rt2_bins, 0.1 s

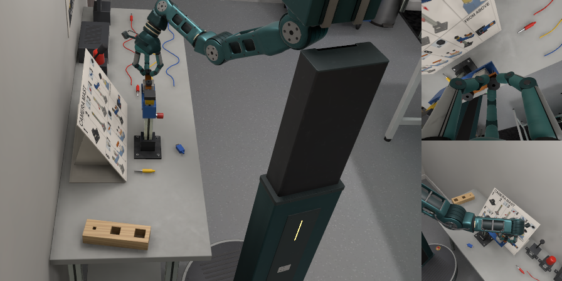R 536 292 232, -3 0 -100, 27 -96 -1, 18, tips 0 -14 152, 16 9 151, -18 10 151. Base. Camera -961 754 1360, 66 -33 -68, -35 -93 12

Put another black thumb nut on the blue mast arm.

0 128 128 128 128 128 128 248 128 128 128 128 128 128 128 128 128 128 128 128
